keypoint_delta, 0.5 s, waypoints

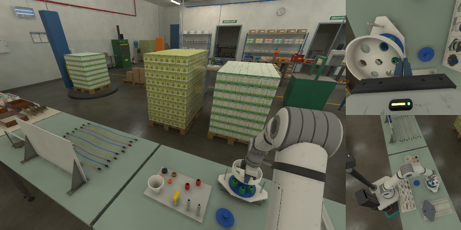R 379 656 502, 0 100 -1, -44 -1 -90, 3. Base. Camera 838, 0 48 88, 100 0 0

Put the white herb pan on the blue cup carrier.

R499518498501499498505499506 B500500500
